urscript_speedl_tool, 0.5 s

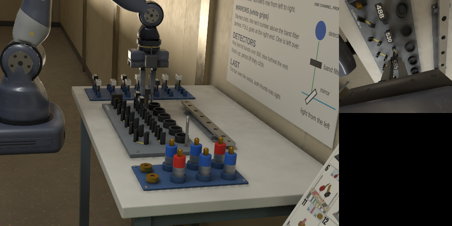R -42 396 1510, 1 100 0, 96 0 27, 15. Base. Camera 505, 2 29 96, 100 -6 0

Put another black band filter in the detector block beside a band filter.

speedl(in_tool([0.001, 0.000, 0.004, 0.00, 0.00, 0.00]), a=5)
rq_move(255)
set_base([0.000, 0.000, 0.000])
